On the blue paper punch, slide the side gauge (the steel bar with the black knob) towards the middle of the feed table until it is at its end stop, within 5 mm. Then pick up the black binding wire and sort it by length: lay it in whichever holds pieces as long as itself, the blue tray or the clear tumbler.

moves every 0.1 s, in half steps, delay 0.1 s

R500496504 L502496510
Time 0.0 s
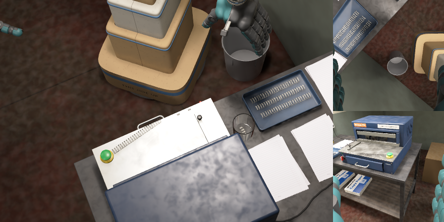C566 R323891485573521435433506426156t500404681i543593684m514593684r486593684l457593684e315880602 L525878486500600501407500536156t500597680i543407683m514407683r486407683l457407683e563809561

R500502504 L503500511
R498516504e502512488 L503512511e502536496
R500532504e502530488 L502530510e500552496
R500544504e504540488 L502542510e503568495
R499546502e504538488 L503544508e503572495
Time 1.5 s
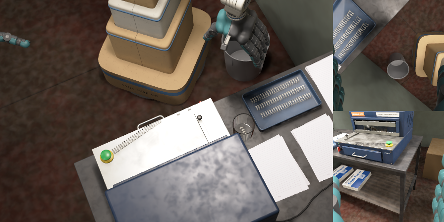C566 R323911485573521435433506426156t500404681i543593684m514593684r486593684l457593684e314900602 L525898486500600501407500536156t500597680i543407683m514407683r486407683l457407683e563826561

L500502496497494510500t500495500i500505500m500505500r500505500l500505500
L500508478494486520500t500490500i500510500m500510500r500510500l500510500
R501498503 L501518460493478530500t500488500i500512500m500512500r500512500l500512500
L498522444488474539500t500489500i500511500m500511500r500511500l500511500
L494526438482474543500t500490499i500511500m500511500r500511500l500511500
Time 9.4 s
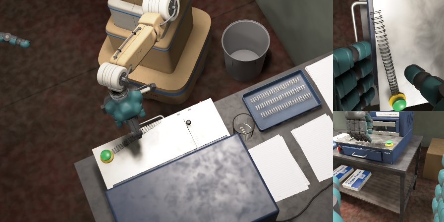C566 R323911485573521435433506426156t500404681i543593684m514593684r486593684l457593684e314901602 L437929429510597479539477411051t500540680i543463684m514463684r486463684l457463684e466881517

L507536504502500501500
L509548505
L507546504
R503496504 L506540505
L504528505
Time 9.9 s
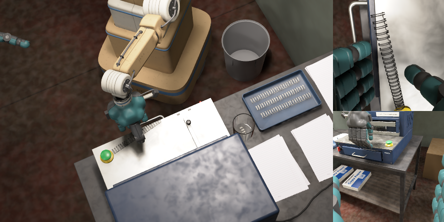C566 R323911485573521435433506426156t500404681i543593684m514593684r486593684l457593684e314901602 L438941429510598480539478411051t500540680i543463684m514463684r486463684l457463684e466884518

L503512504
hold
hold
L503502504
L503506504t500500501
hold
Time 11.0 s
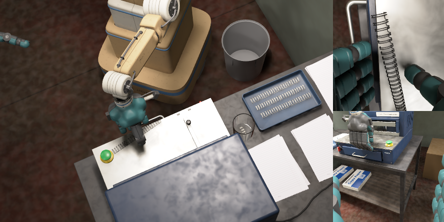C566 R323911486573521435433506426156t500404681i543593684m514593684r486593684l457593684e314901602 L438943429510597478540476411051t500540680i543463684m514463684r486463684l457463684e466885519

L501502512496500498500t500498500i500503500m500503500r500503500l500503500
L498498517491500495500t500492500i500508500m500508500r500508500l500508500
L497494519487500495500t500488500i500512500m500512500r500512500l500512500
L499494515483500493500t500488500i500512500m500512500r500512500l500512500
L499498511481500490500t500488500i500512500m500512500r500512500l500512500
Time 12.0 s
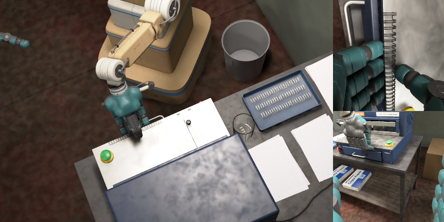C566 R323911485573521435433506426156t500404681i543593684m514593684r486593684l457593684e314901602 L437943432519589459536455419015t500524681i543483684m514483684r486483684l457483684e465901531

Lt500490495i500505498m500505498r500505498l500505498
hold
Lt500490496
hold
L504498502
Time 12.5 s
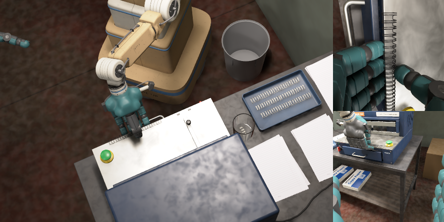C566 R323911485573521435433506426156t500404681i543593684m514593684r486593684l457593684e314901602 L437944432519589459536455419014t500523680i543483684m514483684r486483684l457483684e465901531

hold
hold
L504478502
L504454505
L504432505
L514426503
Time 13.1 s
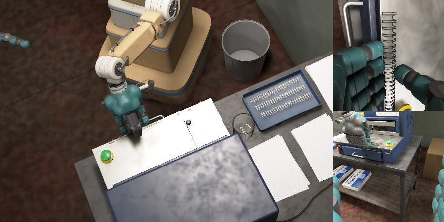C566 R323911485573521435433506426156t500404681i543593684m514593684r486593684l457593684e314901602 L437937432519589459536455419014t500523680i543483684m514483684r486483684l457483684e466899529

L545430492
L580444486500500500500
L603466498496500498500
L611484516493500496500
L609494528491500495500
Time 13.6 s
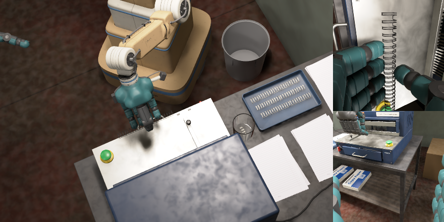C566 R323911485573521435433506426156t500404681i543593684m514593684r486593684l457593684e314901602 L455924431519588457536453419014t500523680i543483684m514483684r486483684l457483684e482900527

L608498535489500494500
L606502535489500494500
L607504534489498494500
L608502535489498494500
L608502535491500495500
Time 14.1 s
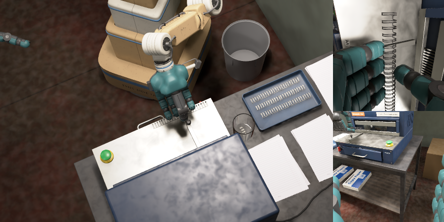C566 R323911485573521435433506426156t500404681i543593684m514593684r486593684l457593684e314900602 L484924440523582448533443425014t500523680i543483684m514483684r486483684l457483684e511906539

L607502534493500496500
R501496503 L607504534495500497500
L607504534500500500500
L608506532504500502500
L607508529509500505500
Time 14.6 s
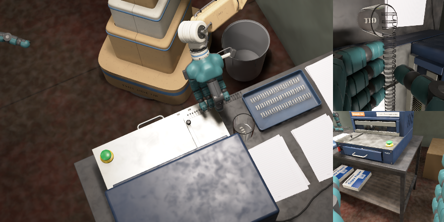C566 R323911485573521435433506426156t500404681i543593684m514593684r486593684l457593684e314900602 L514926448524579444532439428014t500523680i543483684m514483684r486483684l457483684e544893554

L607510529513500505500
L606512526519500508500
L606514526522500509500
L606516526524500510500
L604522525526500511500
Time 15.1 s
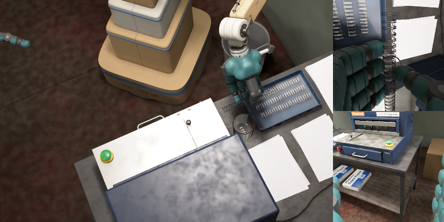C566 R323911485573521435433506426156t500404681i543593684m514593684r486593684l457593684e314900602 L543931455519589458536454419014t500523680i543483684m514483684r486483684l457483684e561869561

L597536522527498512500
L589552520526498511500
L570568517524500510500
L553574512520500508500
L531562510515500506500
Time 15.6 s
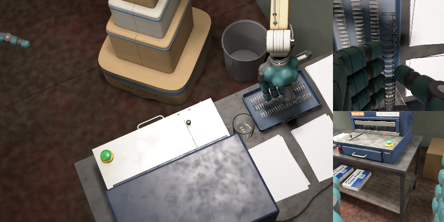C566 R323911485573521435433506426156t500404681i543593684m514593684r486593684l457593684e314900602 L567946459507598481540479411014t500523680i543483684m514483684r486483684l457483684e555875554

L518542509510500503500t500491498i500505498m500505498r500505498l500505498
L507518508505500498500
hold
hold
hold
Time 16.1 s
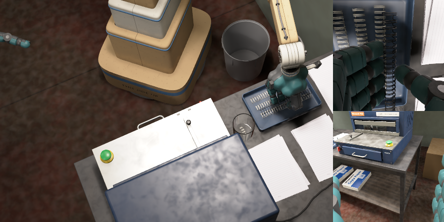C566 R323911485573521435433506426156t500404681i543593684m514593684r486593684l457593684e314900602 L571955460505599488540487409014t500523680i543484683m514484683r486484683l457484683e551878550

hold
hold
L496494503
L494494503
hold
hold
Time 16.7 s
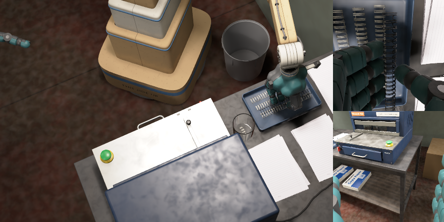C566 R323911485573521435433506426156t500404681i543593684m514593684r486593684l457593684e314900602 L571955460506599488540486409014t500523680i543484683m514484683r486484683l457484683e551878550

hold
L499508502
L499522502
L499530502499498502500
L500530500
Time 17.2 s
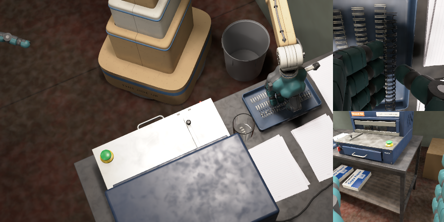C566 R323911485573521435433506426156t500404681i543593684m514593684r486593684l457593684e314900602 L571960460505599488541487410014t500523680i543484683m514484683r486484683l457484683e549881548

L499524502
L498518504
L498506504
hold
hold
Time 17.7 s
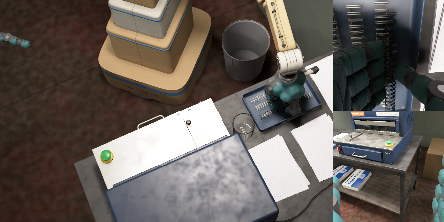C566 R323911485573521435433506426156t500404681i543593684m514593684r486593684l457593684e314900602 L571965460505599488541487410014t500523680i543484683m514484683r486484683l457484683e546883547

hold
L500494504t500495498i500502499m500502499r500502499l500502499
L500492504t500501500i500501500m500501500r500501500l500501500
L498490504i500499500m500499500r500499500l500499500
L498486504t500501500i500498500m500498500r500498500l500498500
L498474504t500502500i500497500m500497500r500497500l500497500
L500460504t500503500i500497500m500497500r500497500l500497500
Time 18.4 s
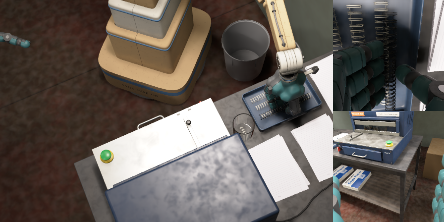C566 R323911485573521435433506426156t500404681i543593684m514593684r486593684l457593684e314900602 L571963460505599488541487410017t500525681i543482683m514482683r486482683l457482683e548882548

L498438508496500498500t500508500i500490500m500490500r500490500l500490500
L494422515493500496500t500513500i500485500m500485500r500485500l500485500
L489418526489500492500t500517500i500484500m500484500r500484500l500484500
L480424537483500489500t500519500i500482500m500482500r500482500l500482500
L475430543480500487500t500517499i500484500m500484500r500484500l500484500
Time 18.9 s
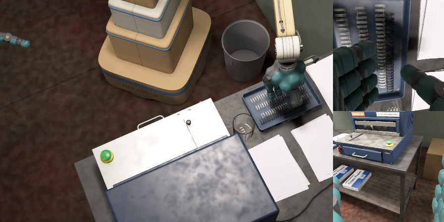C566 R323911485573521435433506426156t500404681i543593684m514593684r486593684l457593684e314900602 L569946463510598481540478411047t500538681i543465684m514465684r486465684l457465684e562869561

L471432546479502489500t500511500
L471444541482502491500i500494500m500494500r500494500l500494500
L478460534488500493500t500503500
L487476520493500496500
hold
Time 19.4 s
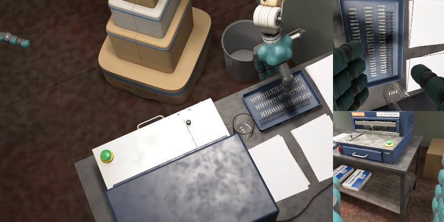C566 R323911485573521435433506426156t500404681i543593684m514593684r486593684l457593684e314900601 L563933472520591465537460416073t500551681i543452684m514452684r486452684l457452684e568836569

L501492507
hold
hold
hold
hold
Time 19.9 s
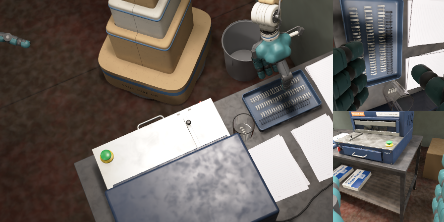C566 R323911485573521435433506426156t500404681i543593684m514593684r486593684l457593684e314900602 L563932473520591465537460416074t500552681i543452684m514452684r486452684l457452684e568835569

hold
hold
hold
hold
hold
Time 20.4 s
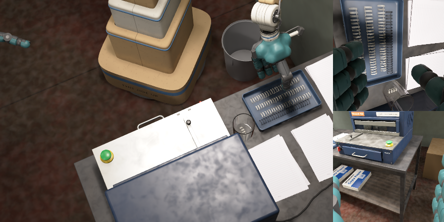C566 R323911485573521435433506426156t500404681i543593684m514593684r486593684l457593684e314900602 L562932473520592465537460416074t500552681i543452684m514452684r486452684l457452684e568835569

hold
hold
hold
hold
hold
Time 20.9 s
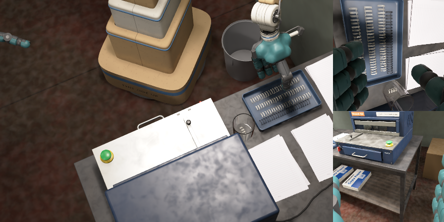C566 R323911485573521435433506426156t500404681i543593684m514593684r486593684l457593684e314900602 L562932473520592465537460416074t500552681i543452684m514452684r486452684l457452684e568835569

done
